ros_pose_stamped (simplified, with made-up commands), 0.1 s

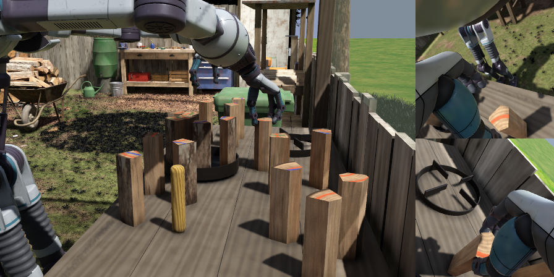R 788 141 1030, 0 0 -100, 88 47 0, 46, tips 22 22 153, 31 87 154, 5 89 154. L 597 503 1117, 1 0 -100, 79 61 0, 91, tips 22 -2 153, 30 -113 154, 6 -114 154. Base. Camera 563 -1286 1344, 2 97 -26, 100 -2 -1
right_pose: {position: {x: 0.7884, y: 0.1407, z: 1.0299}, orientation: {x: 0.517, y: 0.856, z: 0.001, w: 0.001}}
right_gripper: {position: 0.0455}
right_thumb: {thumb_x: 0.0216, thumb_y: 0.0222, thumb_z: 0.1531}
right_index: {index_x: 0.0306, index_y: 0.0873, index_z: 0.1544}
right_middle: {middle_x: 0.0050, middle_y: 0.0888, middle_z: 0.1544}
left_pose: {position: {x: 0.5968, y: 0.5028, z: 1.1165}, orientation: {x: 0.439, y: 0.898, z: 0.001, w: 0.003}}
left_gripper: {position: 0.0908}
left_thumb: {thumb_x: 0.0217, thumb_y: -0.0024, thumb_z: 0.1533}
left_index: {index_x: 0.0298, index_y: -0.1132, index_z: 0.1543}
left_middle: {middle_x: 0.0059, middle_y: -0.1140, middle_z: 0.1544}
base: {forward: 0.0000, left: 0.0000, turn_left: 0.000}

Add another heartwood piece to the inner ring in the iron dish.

right_pose: {position: {x: 0.7875, y: 0.1410, z: 1.0439}, orientation: {x: 0.517, y: 0.856, z: 0.001, w: 0.002}}
right_gripper: {position: 0.0307}
right_thumb: {thumb_x: 0.0246, thumb_y: 0.0581, thumb_z: 0.1440}
right_index: {index_x: 0.0298, index_y: 0.0645, index_z: 0.1482}
right_middle: {middle_x: 0.0062, middle_y: 0.0753, middle_z: 0.1503}
left_pose: {position: {x: 0.5964, y: 0.5028, z: 1.1164}, orientation: {x: 0.439, y: 0.898, z: 0.001, w: 0.003}}
left_gripper: {position: 0.0912}
left_thumb: {thumb_x: 0.0218, thumb_y: -0.0020, thumb_z: 0.1532}
left_middle: {middle_x: 0.0059, middle_y: -0.1142, middle_z: 0.1544}
base: {forward: 0.0001, left: 0.0000, turn_left: 0.000}
